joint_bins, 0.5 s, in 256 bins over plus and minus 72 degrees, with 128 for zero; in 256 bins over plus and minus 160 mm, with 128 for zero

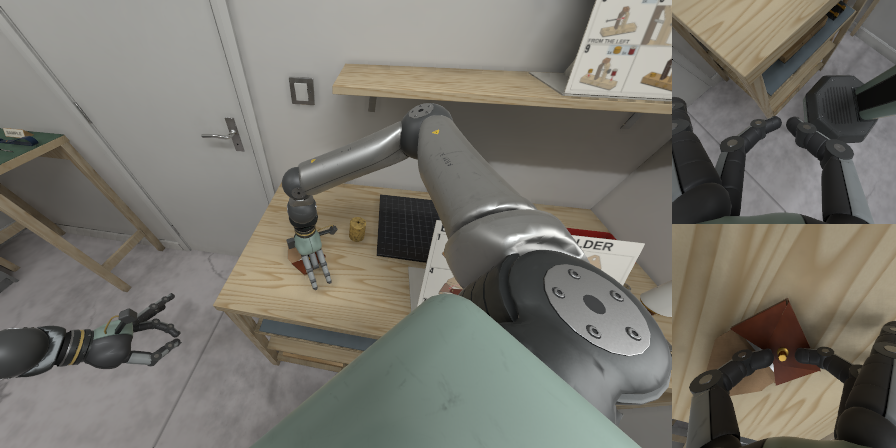R joints 96 38 -118 101 -65 0 -19, 510 -215 8, 0 0 -100, -99 15 0, 21, tips 0 -20 128, 23 103 129, 0 19 129, -23 103 129. L joints 50 56 -57 100 -72 13 120, 481 183 48, -6 -63 -77, -99 11 -1, 5, tips 0 12 145, 23 -102 129, 0 -10 146, -23 -103 129. Torso joints 728. Base. Head -35 47. Camera 118 -45 634, 56 -39 -73, -57 -82 0

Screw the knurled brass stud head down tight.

128 128 129 128 127 128 148 21 128 131 126 128 121 134 128 122 125 128 120 135 128 128 128 128 128 128 128 10 128 128 128 128 128 128 128 128 128 128 128 128 127 128 128 128 128 128
